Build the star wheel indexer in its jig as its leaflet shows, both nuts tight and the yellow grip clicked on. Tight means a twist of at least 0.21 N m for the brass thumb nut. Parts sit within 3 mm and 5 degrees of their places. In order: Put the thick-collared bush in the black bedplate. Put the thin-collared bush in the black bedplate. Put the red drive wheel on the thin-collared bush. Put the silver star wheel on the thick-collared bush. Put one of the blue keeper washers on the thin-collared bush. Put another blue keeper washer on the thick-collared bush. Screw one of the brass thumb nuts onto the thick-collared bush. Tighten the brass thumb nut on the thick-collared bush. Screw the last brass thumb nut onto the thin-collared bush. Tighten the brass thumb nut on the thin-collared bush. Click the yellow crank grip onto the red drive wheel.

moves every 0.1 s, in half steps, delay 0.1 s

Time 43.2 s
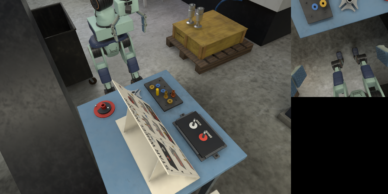C547 R474621464500600500410500456138e439524540

hold
B500501500
B501503499
B502506497
B504510496
B505513495
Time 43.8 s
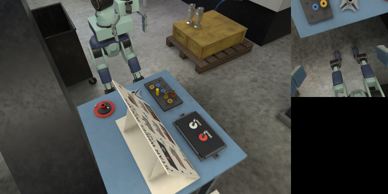C547 R475621464500600500410500456138e441524540

B506516494
B506518492
B508522491
B509524491
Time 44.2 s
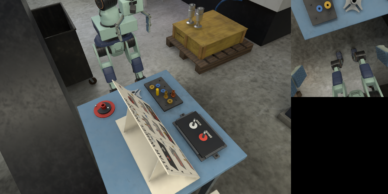C547 R480621463500600500409500458138e449524541

B510527490
B510528488
B511530487
B511532487
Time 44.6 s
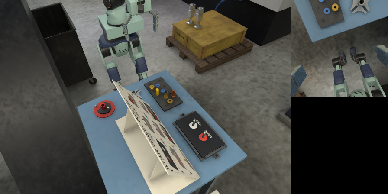C547 R490621463500600500408500461138e461524541

B512535486
B513536486
B514536485
B514538484
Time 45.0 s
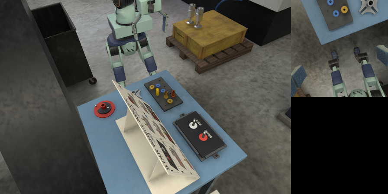C547 R502621462500600500406500465138e477524541

B514538485
B514539485
B514539484
B514539484
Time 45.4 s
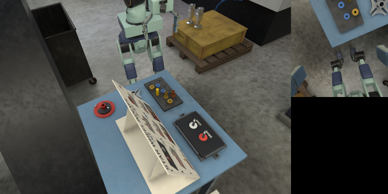C547 R515621460500600500405500470138e493524540

B514539484
B514538485
B514536485
B513535486
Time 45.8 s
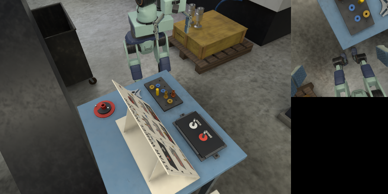C547 R527621457500600500403500474138e510524538

B513535486
B512533487
B511531487
B510528488
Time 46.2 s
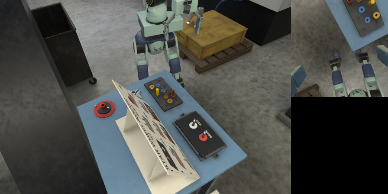C547 R538621454500600500402500478138e524524536

B510526490
B509524491
B507521491
B506519492
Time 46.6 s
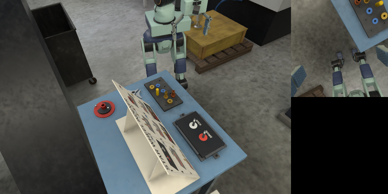C547 R547621452500600500402500481138e535524535

B506516494
B505513495
B504510496
B502507497
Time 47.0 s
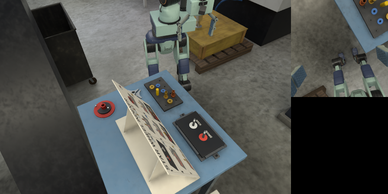C547 R552621450500600500401500483138e540524533

hold
B501502498
B503504495
B506507490
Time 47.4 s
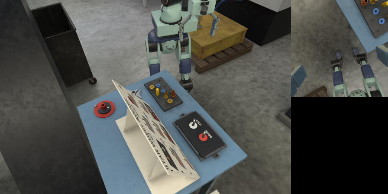C547 R552621450500600500401500484138e542524533

B509511484
B512515479
B515519474
B518522470
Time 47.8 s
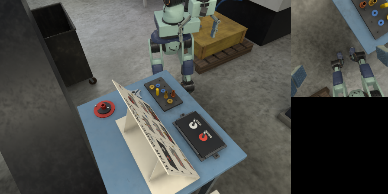C547 R552621446500600500401500489138e547524528

B521525465
B522526461
B525529457
B527532454
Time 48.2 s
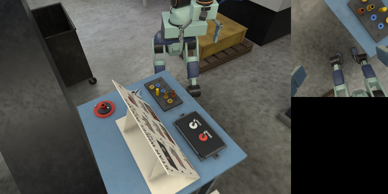C547 R552621436500600500400500500138e556524519

B529534452
B529534450
B531536447
B531536447
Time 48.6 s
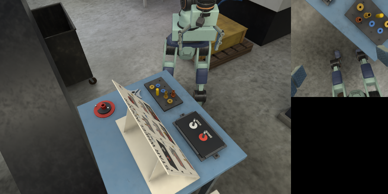C547 R549621424500600500401500515138e565524505

B532536446
B532536446
B531536447
B531536448
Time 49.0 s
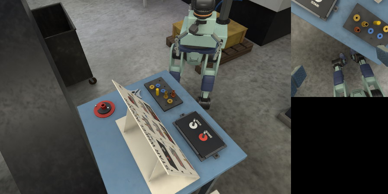C547 R544621411500600500405500531138e573524488

B530535449
B528534451
B527532454
B525529458
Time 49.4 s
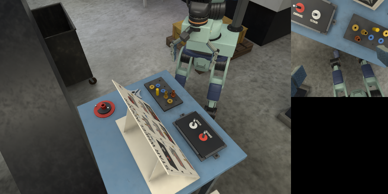C547 R538621402500600500410500544138e577524476

B522526462
B520524465
B517521470
B515518475
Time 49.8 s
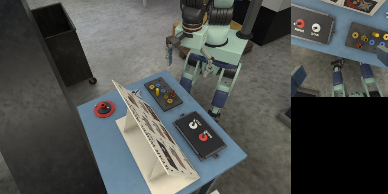C547 R532621393500600500417500555138e580524461

B512515479
B508511485
B505507490
hold
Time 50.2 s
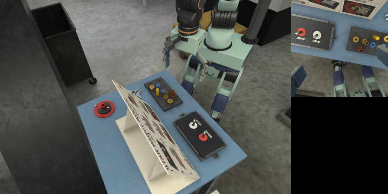C547 R529621389500600500420500560138e581524455

hold
hold
hold
hold
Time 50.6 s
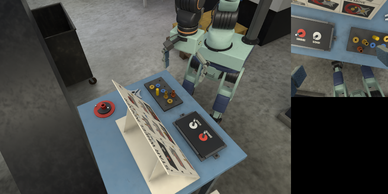C547 R528621390500600500420500560138e581524455

R498486509500500500460
R496476521500500500460
R493486544500500500460
R491508565500500500460
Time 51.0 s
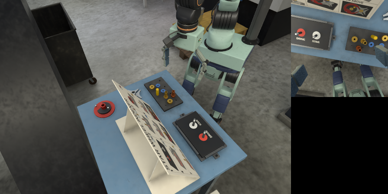C547 R528618391500600500420500560130e581524457

R489542568500500500460
R491572563500500500460
R492592553502500500460
R494598542500500500462
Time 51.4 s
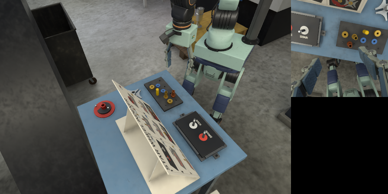C547 R525629407500600500420500560067e582522463

R495604536
R495602534
R496600529
R496590521
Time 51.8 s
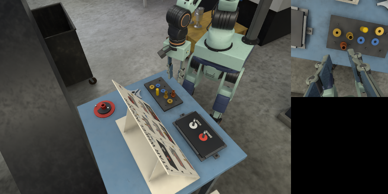C547 R524651415501600500420501560036e576525455

R499570513
R499546506
R501522504
R500506502
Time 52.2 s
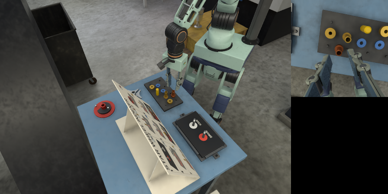C547 R524665417500600500420500560036e572528448

hold
hold
R502512498
R503526495
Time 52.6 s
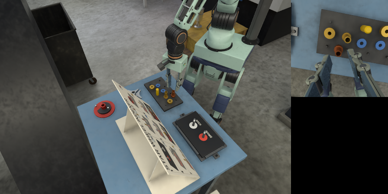C547 R524666417500600500420500560036e571528447

R503538495
R502542498
R500536500
R500524500
